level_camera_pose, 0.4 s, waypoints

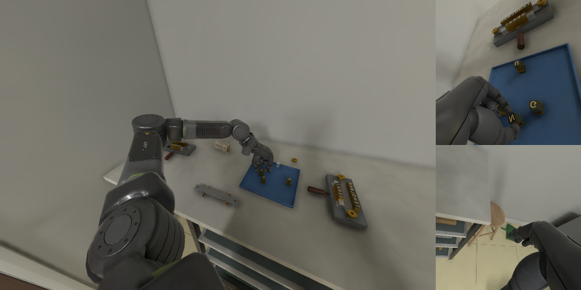R 457 263 -246, 0 100 0, 82 0 57, 96, tips 15 -12 123, 21 106 124, 4 106 125, -13 107 122, -28 104 102. L 162 465 464, 0 100 0, -100 0 4, 9, tips 15 -30 124, 15 -64 126, 6 -44 74, -10 -40 66, -22 -39 60. Base. Head 56 32. Camera 504, -4 57 82, 100 7 0
R614566189500600500582500557096t500500500i500500500m500500500r500500500l500500500 L541616366500600500400500504009t500500500i500500500m500500500r500500500l500500500 B500500500 E500500

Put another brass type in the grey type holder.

L541617366500600500400500504008t500498500i500503500m500501500l501501499
